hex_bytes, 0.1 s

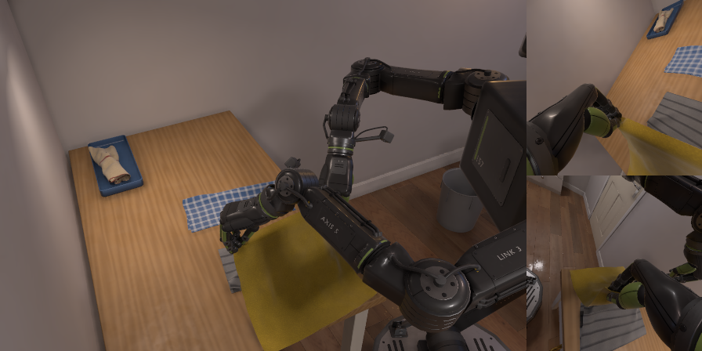R 160 706 779, -1 100 -5, -23 -6 -97, 0, tips 14 39 125, 19 52 126, 4 51 126, -13 47 121, -28 49 110. L -80 684 673, -13 99 3, 97 14 -19, 0, tips 15 -40 123, 20 -48 125, 5 -43 124, -12 -47 122, -28 -49 109. Base. Camera 1672, -2 60 80, 100 4 0

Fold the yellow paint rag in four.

7F67EE7FE80C7F480CFFF8008008008008008008008008008008008008008008008067FA803800800800FFF800800800800800800800800800800800800800800800800800800
